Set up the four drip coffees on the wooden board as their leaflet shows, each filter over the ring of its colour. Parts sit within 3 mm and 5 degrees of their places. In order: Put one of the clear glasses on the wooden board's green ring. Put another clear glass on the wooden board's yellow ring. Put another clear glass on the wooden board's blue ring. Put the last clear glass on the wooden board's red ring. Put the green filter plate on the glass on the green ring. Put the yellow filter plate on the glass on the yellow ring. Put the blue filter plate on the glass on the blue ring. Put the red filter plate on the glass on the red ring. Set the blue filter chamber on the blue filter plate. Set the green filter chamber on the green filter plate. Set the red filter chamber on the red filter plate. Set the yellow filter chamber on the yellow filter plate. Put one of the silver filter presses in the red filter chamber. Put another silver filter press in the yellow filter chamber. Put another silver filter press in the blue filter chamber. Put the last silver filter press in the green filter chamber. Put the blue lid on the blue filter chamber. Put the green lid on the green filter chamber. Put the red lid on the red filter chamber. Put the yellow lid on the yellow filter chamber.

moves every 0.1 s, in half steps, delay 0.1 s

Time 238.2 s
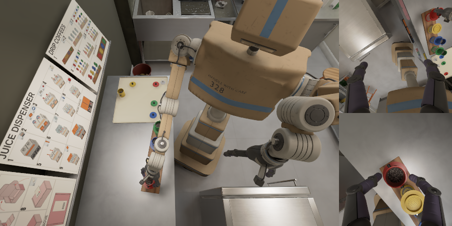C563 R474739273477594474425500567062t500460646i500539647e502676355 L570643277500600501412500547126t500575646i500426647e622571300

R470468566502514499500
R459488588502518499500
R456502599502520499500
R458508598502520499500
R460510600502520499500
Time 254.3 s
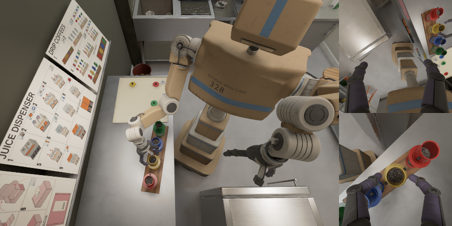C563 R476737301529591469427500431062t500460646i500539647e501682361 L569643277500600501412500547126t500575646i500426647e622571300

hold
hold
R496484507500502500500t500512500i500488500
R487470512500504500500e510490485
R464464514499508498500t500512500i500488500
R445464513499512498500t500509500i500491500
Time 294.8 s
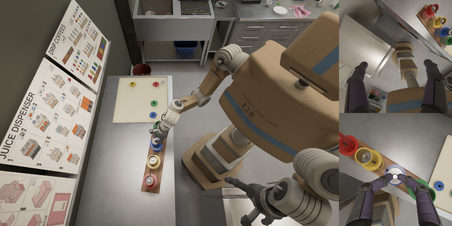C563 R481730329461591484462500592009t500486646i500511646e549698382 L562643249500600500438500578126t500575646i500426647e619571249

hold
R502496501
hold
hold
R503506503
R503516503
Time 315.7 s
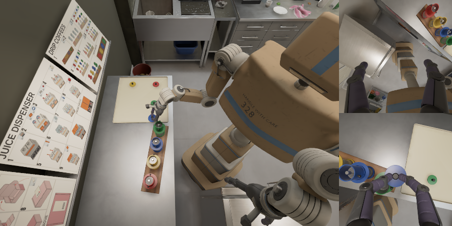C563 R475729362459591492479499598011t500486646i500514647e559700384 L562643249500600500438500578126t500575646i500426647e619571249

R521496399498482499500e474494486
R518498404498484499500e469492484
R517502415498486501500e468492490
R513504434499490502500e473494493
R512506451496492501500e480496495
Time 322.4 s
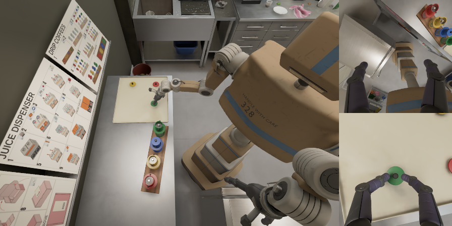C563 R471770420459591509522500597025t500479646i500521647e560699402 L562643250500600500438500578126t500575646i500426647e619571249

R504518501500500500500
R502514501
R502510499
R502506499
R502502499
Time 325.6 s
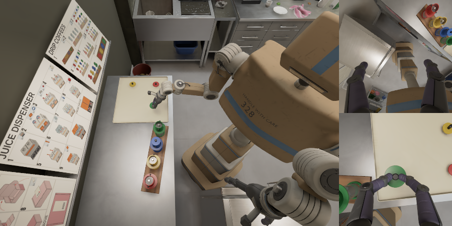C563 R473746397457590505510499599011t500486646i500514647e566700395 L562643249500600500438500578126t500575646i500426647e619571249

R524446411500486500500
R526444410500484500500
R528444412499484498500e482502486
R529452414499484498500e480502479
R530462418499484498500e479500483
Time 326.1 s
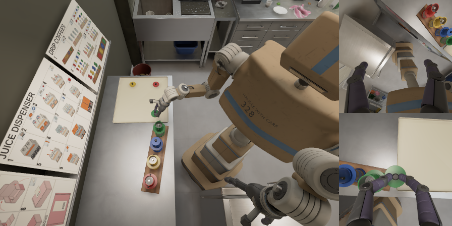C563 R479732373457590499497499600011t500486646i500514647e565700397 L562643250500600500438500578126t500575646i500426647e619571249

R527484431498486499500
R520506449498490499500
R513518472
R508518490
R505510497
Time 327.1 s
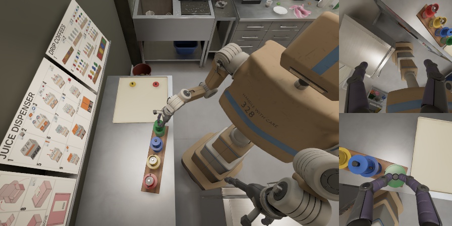C563 R485732357458591494487500599011t500486646i500514647e561700398 L562643249500600500438500578126t500575646i500426647e619571249

hold
R502506501
R501514502
R500514500
R502512499
R504508499
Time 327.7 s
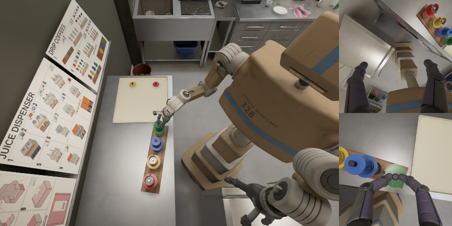C563 R485735357458591494487500599011t500486646i500514647e561699400 L562643250500600500438500578126t500575646i500426647e619571249

R504504501
R502500501
hold
hold
Rt500504498i500492497
R502494499t500501499i500497499
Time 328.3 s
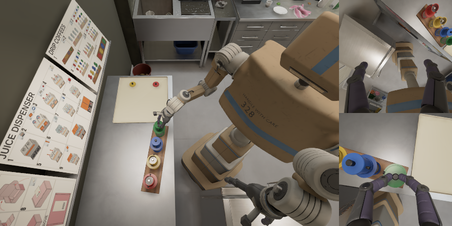C563 R485736357458591494487500599011t500486646i500514647e561699401 L562643250500600500438500578126t500575646i500426647e619571249

Rt500499500i500501500
Rt500497500i500503500
Rt500495500i500505500
Rt500495500i500505500
Rt500498500
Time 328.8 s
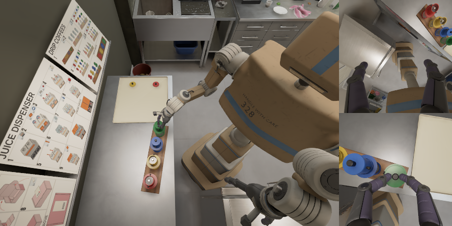C563 R485736357458591494487500599016t500483646i500516647e561699401 L562643250500600500438500578126t500575646i500426647e619571249

hold
Ri500500499
hold
R504494501t500499500i500501500
R504480501
R501466504
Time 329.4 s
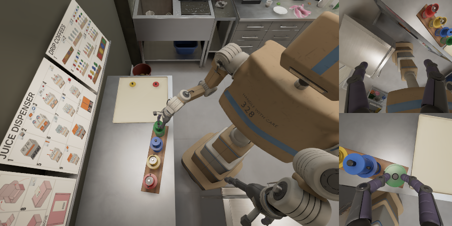C563 R485735357458591494487500599024t500480646i500520647e561699401 L562643250500600500438500578126t500575646i500426647e619571249

R494462524500502500500t500499500i500501500
R489468551500506500500
R483494575500512500500
R479518593502514501500
R477530601503514503500
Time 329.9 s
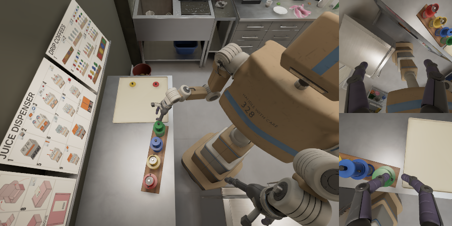C563 R482729367458591495491501600026t500478646i500521647e565700393 L562643249500600501438500578126t500575646i500426647e619571249

R476532604502516506500
R475530600502518506500
R475528602502518506500
R476530604502518506500
R478528603502520506500e477500516
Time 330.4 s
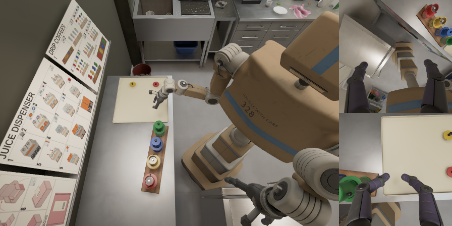C563 R475740397455589503507501600026t500478646i500521647e567701387 L562643250500600501438500578126t500575646i500426647e619571249

R480528605503520505500e478500533
R483528606504522507500e478500535
R487528605502524506500e479498537
R491528604502524506500
R496526602503524505500
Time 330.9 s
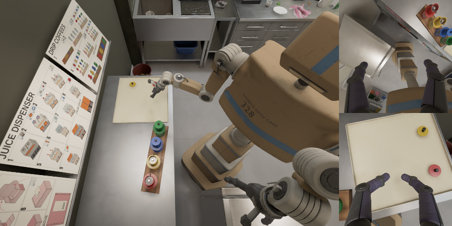C563 R469749426453587513527501596026t500478646i500521647e560700392 L562643250500600500438500578126t500575646i500426647e619571249

R501528605503526505500
R507528604503526505500
R511528603504528507500
R513530596506528507500
R517532587506526507500
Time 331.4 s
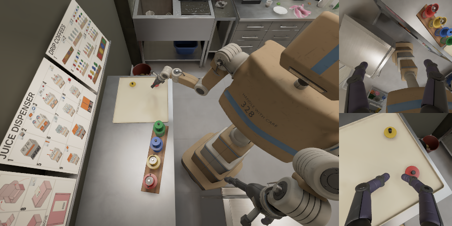C563 R469757451453585524547501588026t500478646i500521647e555698402 L562643250500600500438500578126t500575646i500426647e619571249

R516534568505520505500
R513534548503514503500
R510528528503508503500
R505520511502504501500
R505508503
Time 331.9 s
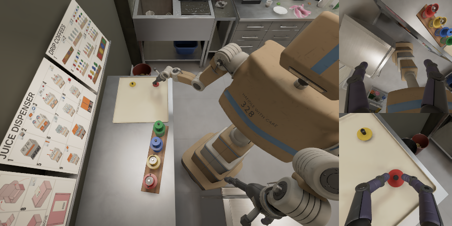C563 R472767468455582535561500579026t500478646i500521647e550696409 L562643250500600500438500578126t500575646i500426647e619571249

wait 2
R502496499
hold
L504500499
Re503506505 L504504499
L504508501
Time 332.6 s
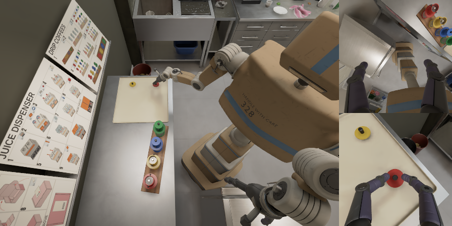C563 R472768469455582535561500579026t500478646i500521647e550695410 L562644250500600500438500578126t500575646i500426647e619571249

R502496499e504518499 L504512501e497516503
Re505524497 L504516499e497522503
Re507528496 L506522498e497526503
Re505528497 L504524501e496528501
Re505532497 L504528501e496532501
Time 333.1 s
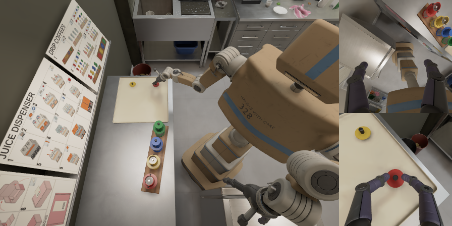C563 R472768468455582535561500579026t500478646i500521647e552701409 L562649250500600500438500578126t500575646i500426647e619576249

R502494501e505534497 L504530499e497534503
Re505538497 L504532499e497536503
Re503540497 L504534501e497538503
R502496499e501540498 L504538501e496540501
Re499540498 L504540499e496542499
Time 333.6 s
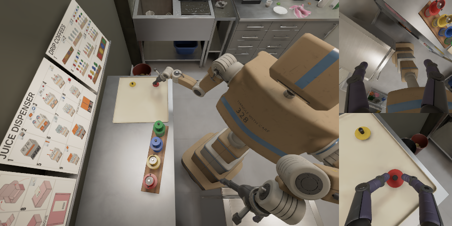C563 R472768469455582535561500579026t500478646i500521647e554711408 L562659250500600500438500578126t500575646i500426647e619585248

Re498540499 L504540499e496542499
Re497540497 L504542499e496544499
Re495540497 L504542501e496544499
Re493540498 L504542501e498544499
Re491540498 L504542499e498544499
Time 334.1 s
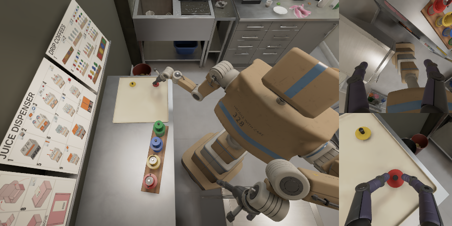C563 R472768469455582535561500579026t500478646i500521647e553722407 L562671250500600500438500578126t500575646i500426647e619597248

Re489540499 L504542499e496544499
Re487540499 L504540499e496544499
Re487538499 L504538501e496542501
Re485536498 L504534501e497540503
Re483536498 L504532499e497540503
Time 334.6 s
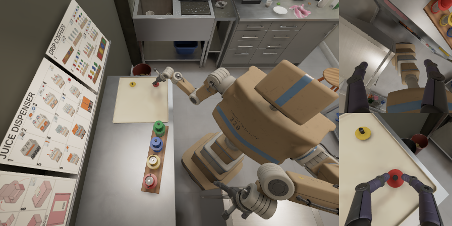C563 R472768469455582535561500579026t500478646i500521647e551733406 L562682250500600500438500578126t500575646i500426647e618609247

R502498499e483536498 L504530499e495538505
Re483532498 L504528501e497534505
Re485524500 L504524501e497528503
Re490518503 L504520499e496524501
Re492516502 L504518499e496520499
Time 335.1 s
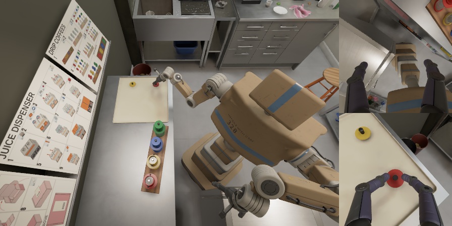C563 R472768469455582535561500579026t500478646i500521647e546742405 L562690250500600500438500578126t500575646i500426647e619618247

L504514499e496516499
L504508499e496512501
L502504501
hold
hold
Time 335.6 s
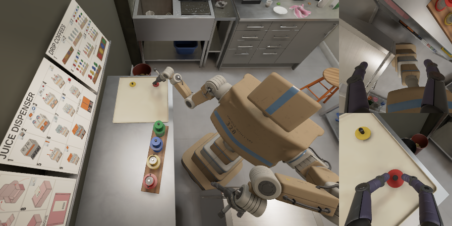C563 R472768469455582535561500579026t500478646i500521647e544745405 L562693250500600500438500578126t500575646i500426647e618622247

hold
R504500499501504504500
R504500499503506505500
R504498499506508507500
R504498499506510509500 L504498499
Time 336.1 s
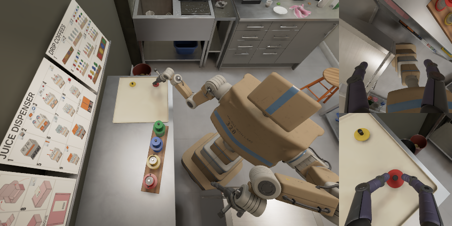C563 R472768469454580538564500577026t500478646i500521647e546746405 L562694250500600500438500578126t500575646i500426647e618622247

R506500498506508507500
R505500497503506505500
hold
hold
hold
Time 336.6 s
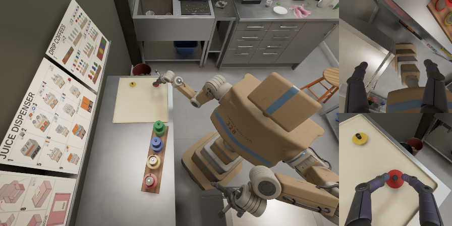C563 R473769468453577544568500573026t500478646i500521647e554747408 L562694250500600500438500578126t500575646i500426647e618622247

hold
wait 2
R502504501
R502514501
R502518501
R502518499
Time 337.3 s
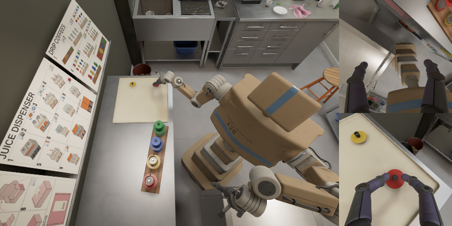C563 R473771468453577544568500573026t500478646i500521647e554747408 L562694250500600500438500578126t500575646i500426647e618622247

R502516499
R502512499
R504508499
R504502499
hold
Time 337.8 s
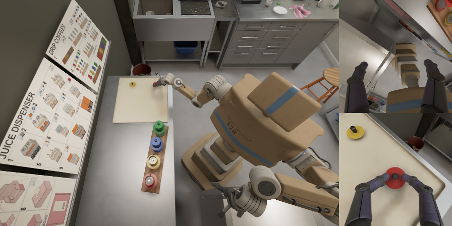C563 R473775468453577544568500573026t500478646i500521647e556747408 L562694250500600500438500578126t500575646i500426647e618622247

R502498499
hold
R502496501
Rt500506500i500494500
hold
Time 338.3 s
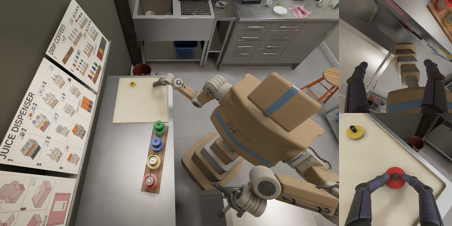C563 R473776469453577544568500573026t500479646i500521647e556747408 L562694250500600500438500578126t500575646i500426647e618622247

Rt500506500i500494500
Rt500506500i500494500
Rt500506500i500494500
Rt500502499i500497499
Rt500504497i500491496
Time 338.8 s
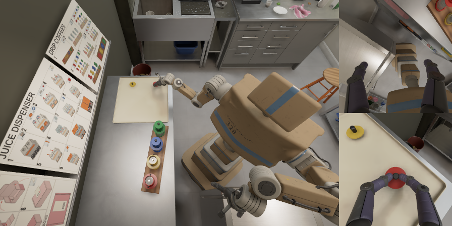C563 R473776468453577544568500573012t500486647i500515648e556747408 L562694250500600500438500578126t500575646i500426647e618622247

Rt500505497i500490495
Rt500507497i500490496
Ri500491497
Rt500507498
hold
